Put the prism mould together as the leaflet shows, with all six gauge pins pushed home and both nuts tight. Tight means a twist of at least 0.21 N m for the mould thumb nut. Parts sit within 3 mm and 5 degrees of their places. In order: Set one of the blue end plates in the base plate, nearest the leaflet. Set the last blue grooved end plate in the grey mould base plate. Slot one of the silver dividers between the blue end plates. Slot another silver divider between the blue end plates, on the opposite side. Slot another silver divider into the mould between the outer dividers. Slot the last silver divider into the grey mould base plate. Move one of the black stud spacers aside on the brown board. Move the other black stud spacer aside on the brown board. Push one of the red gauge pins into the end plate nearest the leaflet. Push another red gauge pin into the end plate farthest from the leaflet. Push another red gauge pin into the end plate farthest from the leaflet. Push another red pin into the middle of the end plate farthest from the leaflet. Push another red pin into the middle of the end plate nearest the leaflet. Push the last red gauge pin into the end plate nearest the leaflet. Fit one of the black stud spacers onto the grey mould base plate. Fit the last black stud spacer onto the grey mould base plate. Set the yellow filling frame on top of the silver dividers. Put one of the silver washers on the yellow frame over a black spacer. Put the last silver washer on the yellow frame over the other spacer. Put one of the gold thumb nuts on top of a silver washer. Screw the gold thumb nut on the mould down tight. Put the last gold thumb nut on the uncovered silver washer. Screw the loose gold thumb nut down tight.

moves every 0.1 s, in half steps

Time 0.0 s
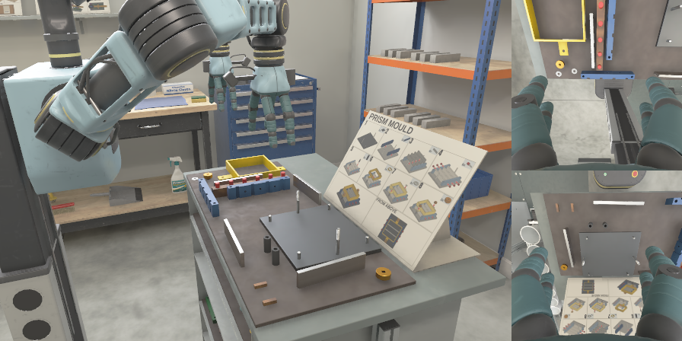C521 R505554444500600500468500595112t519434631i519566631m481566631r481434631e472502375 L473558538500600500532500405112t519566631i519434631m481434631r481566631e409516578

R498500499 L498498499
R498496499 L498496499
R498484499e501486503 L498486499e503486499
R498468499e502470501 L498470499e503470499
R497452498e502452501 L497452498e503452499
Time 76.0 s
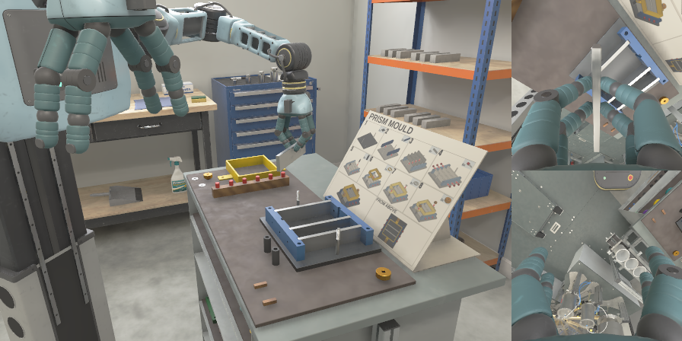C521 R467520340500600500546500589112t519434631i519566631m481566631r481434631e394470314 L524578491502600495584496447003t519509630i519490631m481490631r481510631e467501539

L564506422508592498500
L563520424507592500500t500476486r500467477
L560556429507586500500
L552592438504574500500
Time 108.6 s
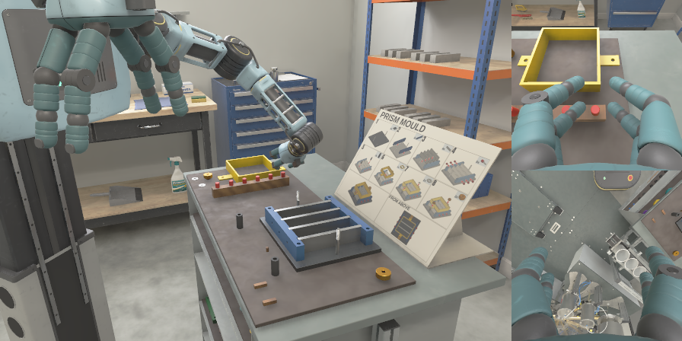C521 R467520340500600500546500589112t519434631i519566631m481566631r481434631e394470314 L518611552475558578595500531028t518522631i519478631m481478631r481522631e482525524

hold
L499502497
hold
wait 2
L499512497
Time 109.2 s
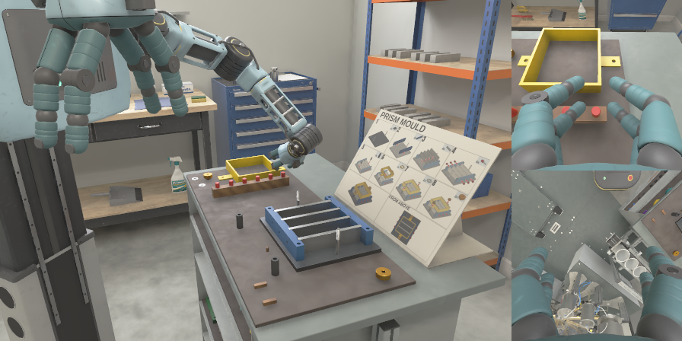C521 R467520340500600500546500589112t519434631i519566631m481566631r481434631e394470314 L518611552474557578595500531028t518522631i519478631m481478631r481522631e482525524

L498524499
L498534499500498500500
L499534497
L500526496
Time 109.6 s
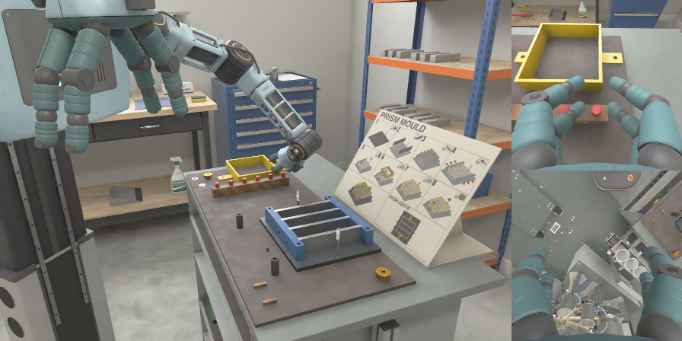C521 R466520340500600500546500589112t519434631i519566631m481566631r481434631e394470314 L518615553474557578595500532028t518522631i519478631m481478631r481522631e483528522

hold
hold
hold
hold
hold
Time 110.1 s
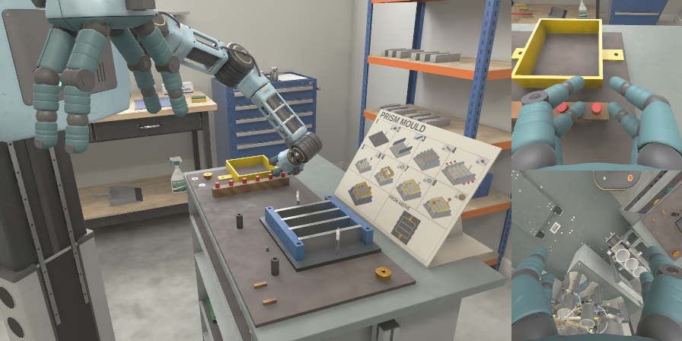C521 R467520340500600500546500589112t519434631i519566631m481566631r481434631e394470314 L518617552474557578595500532028t518522631i519478631m481478631r481522631e483529521

hold
L499500497
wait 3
Lm500509500r500491500
L502500497m500514496r500487496
Lm500514496r500486496
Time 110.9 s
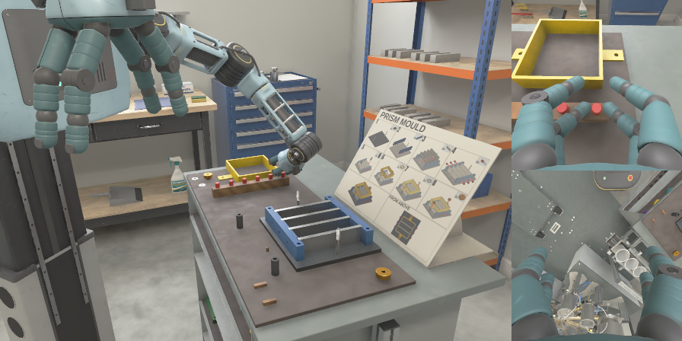C521 R467520340500600500546500589112t519434631i519566631m481566631r481434631e394470314 L518617553474557578595500532028t518522631i519478631m481486630r481514630e483529521

Lm500514495r500487495
Lm500514494r500487495
Lr500487494
Lr500487494
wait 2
L500480496
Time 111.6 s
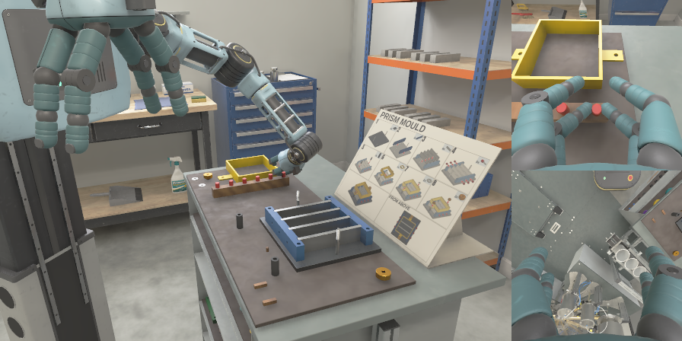C521 R467520340500600500546500589112t519434631i519566631m481566631r481434631e394470314 L518617553474557578595500532028t518522631i519478631m481488629r481513629e483529521

L500460496498500499500
L504444490494500499500
L507442481488500497500
L520452460476500493500
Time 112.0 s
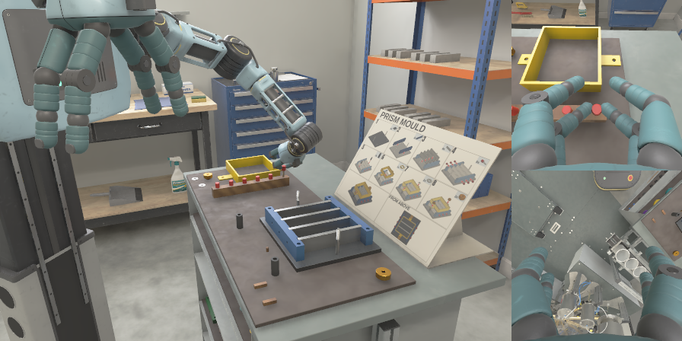C521 R467520340500600500546500589112t519434631i519566631m481566631r481434631e394470314 L518610552475560576595500532028t518522631i519478631m481488629r481513629e482523525

L531468439462500489500
L542482420451500484500
L547492412442500483500
L550498407439500481500
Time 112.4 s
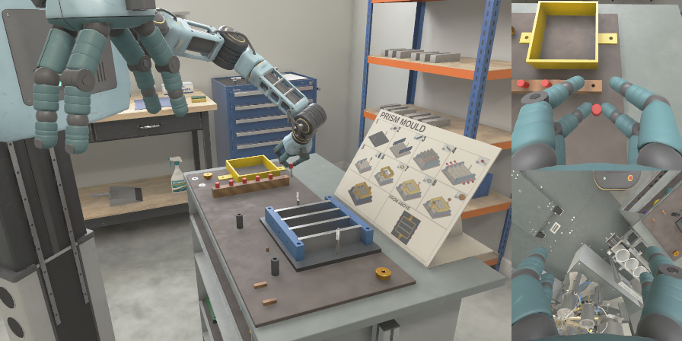C521 R467520340500600500546500589112t519434631i519566631m481566631r481434631e394470314 L523606543479574564595500532028t518522631i519478631m481488629r481513629e480517529

L551500402435500479500
L551502402435500479500
L551502402435500479500
L551502402435500479500
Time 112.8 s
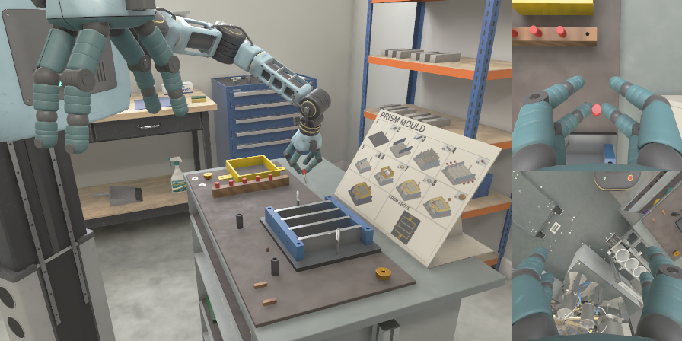C521 R466520340500600500546500589112t519434631i519566631m481566631r481434631e394470314 L532606526489595531595500531028t518522631i519478631m481488629r481512629e478514531

L553502403434498478500
L550504404434498478500
L551506405434500478500
L551510405435500479500
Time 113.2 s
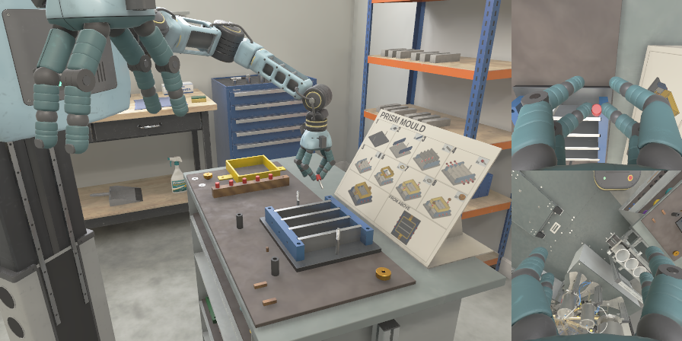C521 R467520340500600500546500589112t519434631i519566631m481566631r481434631e394470314 L540606510500600496595501531028t518522631i519478631m481488629r481512629e478514531

L550516407438500478500
L545532420446498481500
L535546435456498484500
L523552458471498489500
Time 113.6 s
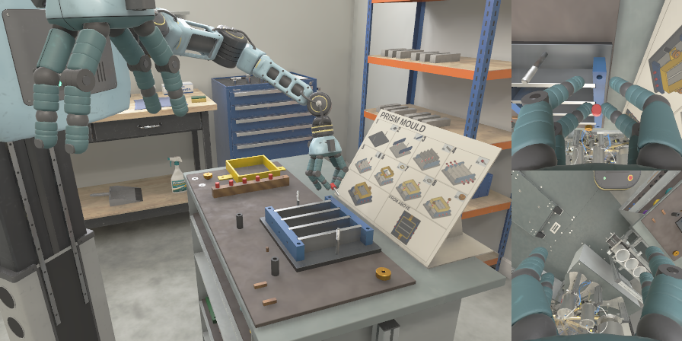C521 R467520340500600500546500589112t519434631i519566631m481566631r481434631e394470314 L547610497510593466595501531028t518522631i519478631m481488629r481512629e480518529

L512550477
L505544489e508520486
L500536493
L499524494
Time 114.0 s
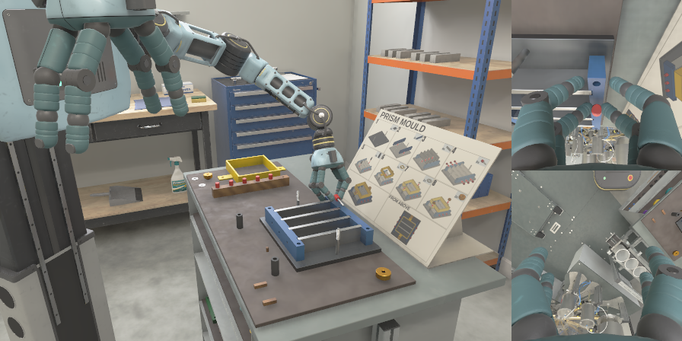C521 R467520340500600500546500589112t519434631i519566631m481566631r481434631e394470314 L549616494513591460595501532028t518522631i519478631m481488629r481512629e482522525

hold
L500506496
hold
L500504496
hold
Lm500507497r500494497
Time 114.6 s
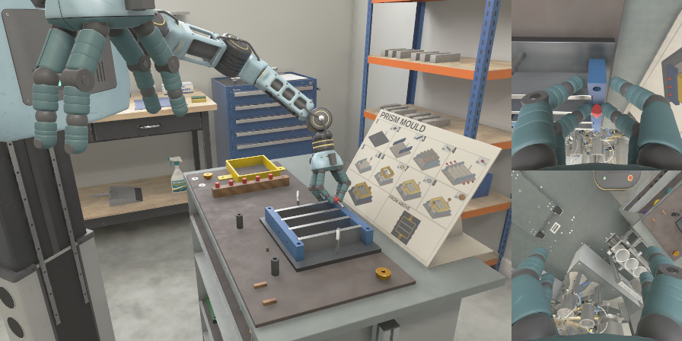C521 R466520340500600500546500589112t519434631i519566631m481566631r481434631e394470314 L549618494513591460595500532028t518522631i519478631m481488629r481512629e482523525

Lm500499500r500500501
Lt500502500i500498500m500498500r500502500
Lm500497500r500503500
hold
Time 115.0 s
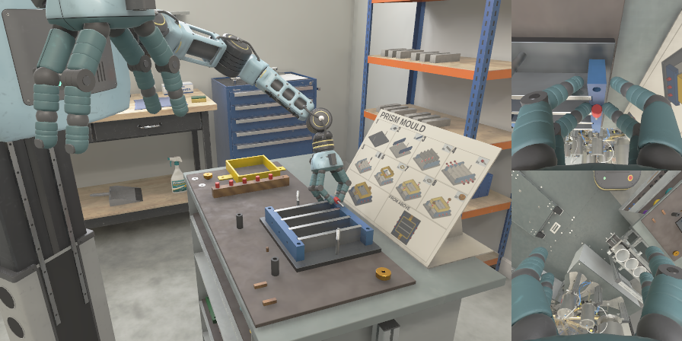C521 R467520340500600500546500589112t519434631i519566631m481566631r481434631e394470314 L549618494513591460595500532031t518524631i519477631m481486629r481515629e482523525

hold
hold
Lm500499500
L500500496504500500500
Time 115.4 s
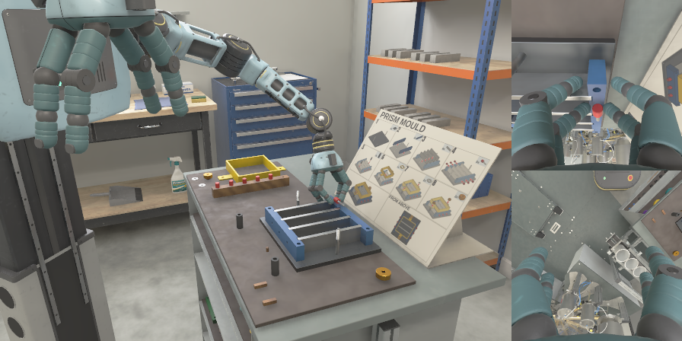C521 R467520340500600500546500589112t519434631i519566631m481566631r481434631e394470314 L549619494513591460595500532032t518524631i519476631m481485629r481516629e482523525

L501498494511500505500
L501496491523500509500
L502494489535502512500
L502492489546500517500m500494501r500505501
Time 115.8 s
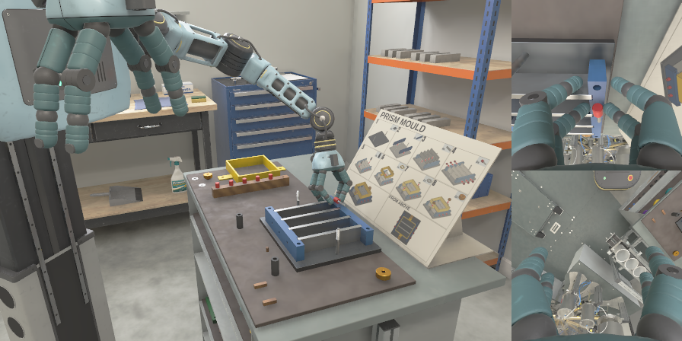C521 R467520340500600500546500589112t519434631i519566631m481566631r481434631e394470314 L549618494510594468595501531032t518524631i519476631m481484629r481516629e483522524

L502490489555500517500m500493501r500506501
L503488488560500521500r500506502
L505488489563500520500m500496501r500504501
L506488490561500519500r500503501
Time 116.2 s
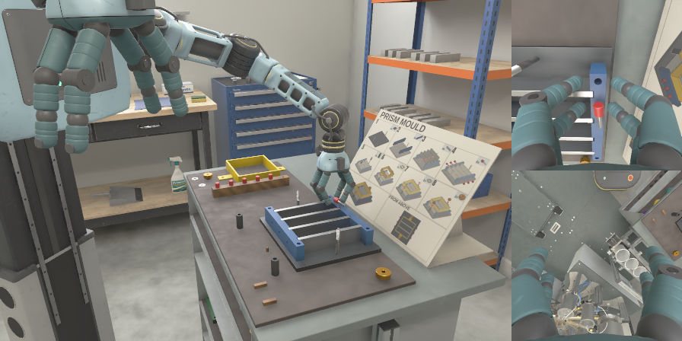C521 R466520340500600500546500589112t519434631i519566631m481566631r481434631e394470314 L549616493500600498595501531032t518524631i519476631m481478630r481522631e489523517

L505490489559500518500
L505492489552500515500
L504494490541500513500
L502496492528500508500m500499500
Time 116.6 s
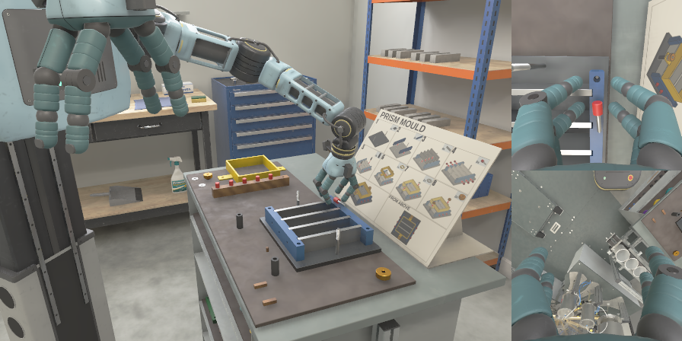C521 R467520340500600500546500589112t519434631i519566631m481566631r481434631e394470314 L549614493491596526595501532032t518524631i519476631m481477631r481524631e495525506

L501498494516500505500
hold
hold
hold
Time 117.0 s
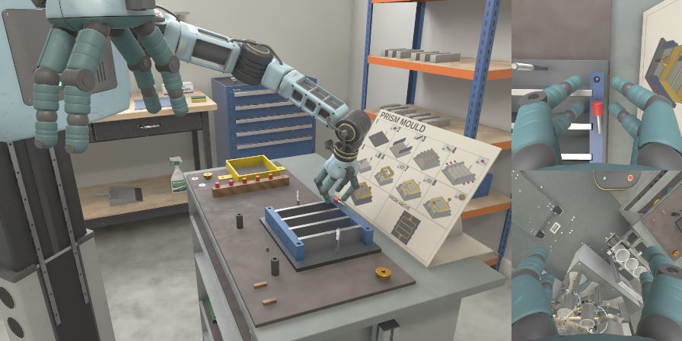C521 R467520340500600500546500589112t519434631i519566631m481566631r481434631e394470314 L549614493489594532595500532032t518524631i519476631m481476631r481524631e496526502

hold
hold
hold
L502504497
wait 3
L500504500
L499506502
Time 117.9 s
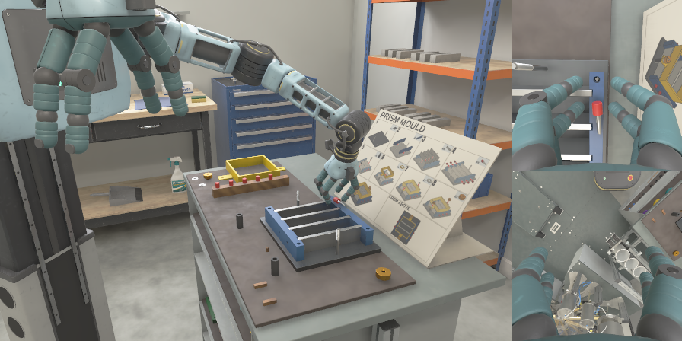C521 R467520340500600500546500589112t519434631i519566631m481566631r481434631e394470314 L549614493489594532595501532032t518524631i519476631m481476631r481524631e496526502

hold
hold
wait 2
Lt500498500i500502500m500506502r500493501
Lm500513497r500486497
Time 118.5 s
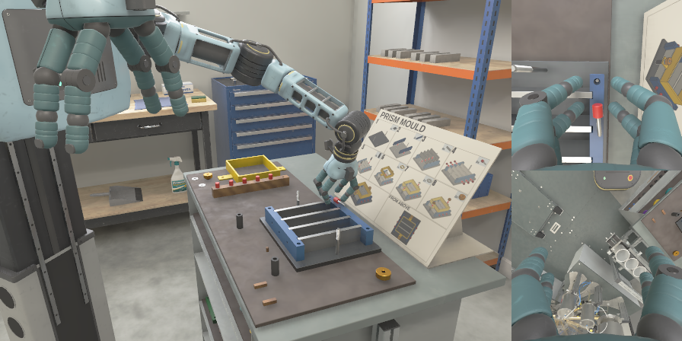C521 R467520340500600500546500589112t519434631i519566631m481566631r481434631e394470314 L549615493489594532595501532032t518524631i519476631m481477631r481523631e496526502

Lm500514496r500486496
Lm500514495r500486495
Lm500512496r500487495
Lm500513495r500486494
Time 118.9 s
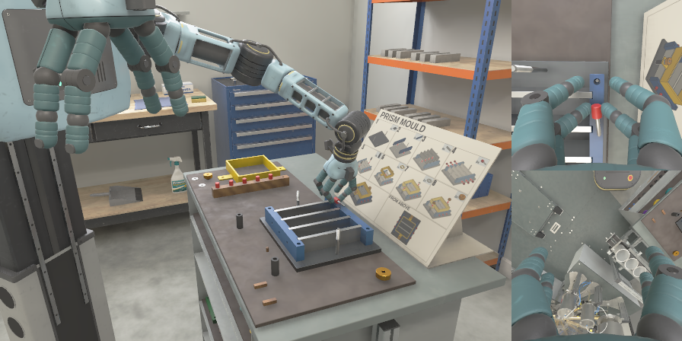C521 R467520340500600500546500589112t519434631i519566631m481566631r481434631e394470314 L549614493489594532595501532029t518522631i519478631m481487629r481512629e496526502

Lm500513494
hold
hold
L505490496498510499500m500513494
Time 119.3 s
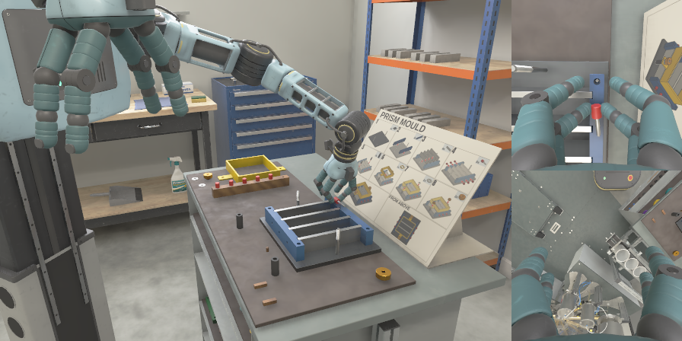C521 R467520340500600500546500589112t519434631i519566631m481566631r481434631e394470314 L549614493489594532595501532028t518522631i519478631m481487629r481512629e496526502

L511480497496524500500
L521476496493550500500
L532482498487574502500
L539492498487596502500
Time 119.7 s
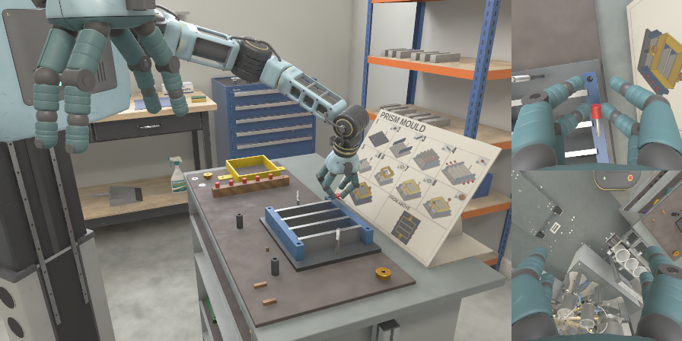C521 R467520340500600500546500589112t519434631i519566631m481566631r481434631e394470314 L551611493495595531599501511028t518522631i519478631m481487629r481512629e496524506

L546498498486608501500
L548500499490614496500
L548502499494618494500
L548504499501618491500
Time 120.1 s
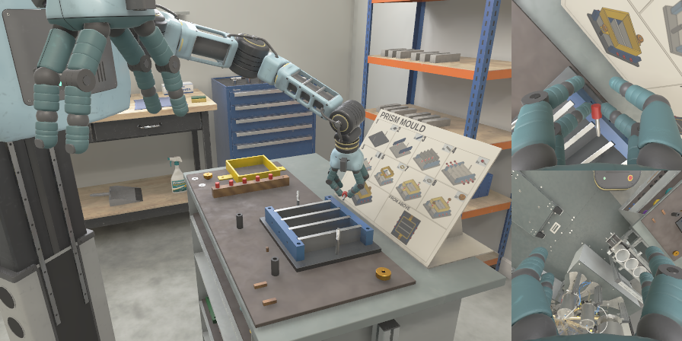C521 R467520340500600500546500589112t519434631i519566631m481566631r481434631e394470314 L559611493512597522588500452028t518522631i519478631m481487629r481512629e494522510

L546506498507618488500
L542508497510606487500
L537514497510590487500
L524528499508560491500
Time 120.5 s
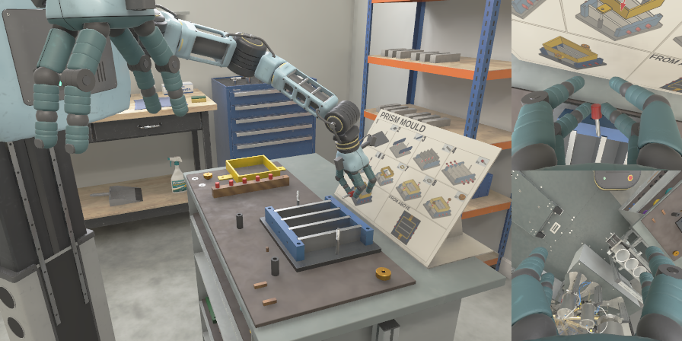C521 R467520340500600500546500589112t519434631i519566631m481566631r481434631e394470314 L566611493528595514545499411028t518522631i519478631m481487629r481512629e492522513

L513542498
L507552497
L502552497500504500500
L500538496
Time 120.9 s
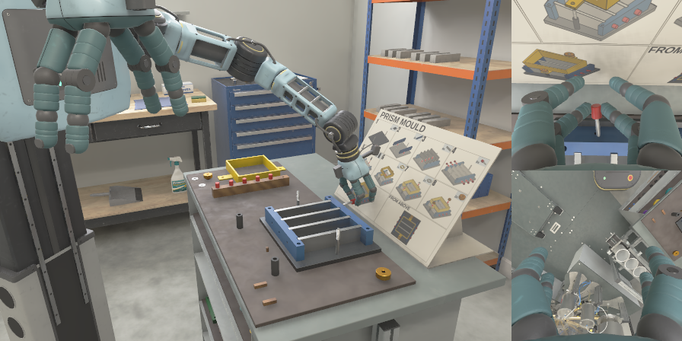C521 R467520340500600500546500589112t519434631i519566631m481566631r481434631e394470314 L568618493532594511533500405028t518522631i519478631m481487629r481512629e493525510

L499522497
hold
hold
hold
L497504498
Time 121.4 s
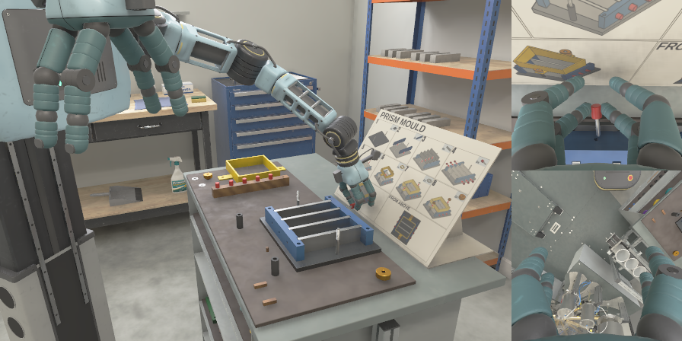C521 R466520340500600500546500589112t519434631i519566631m481566631r481434631e394470314 L568621493532594511532500405028t518522631i519478631m481487629r481512629e493526509

L494504499501500498500
hold
L494502499
hold
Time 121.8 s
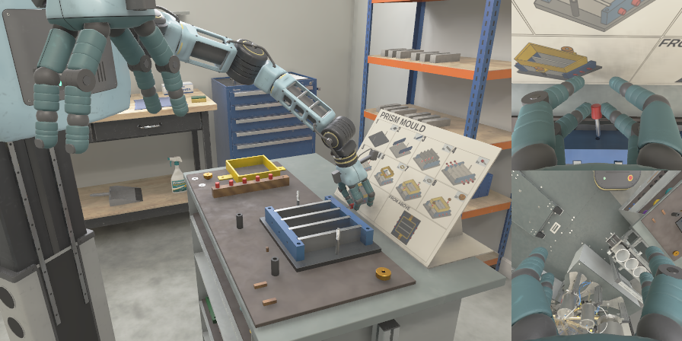C521 R467520340500600500546500589112t519434631i519566631m481566631r481434631e394470314 L567621493533594511532500405028t518522631i519478631m481487629r481512629e492526510

hold
hold
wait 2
L500504496499502502500
L499504494
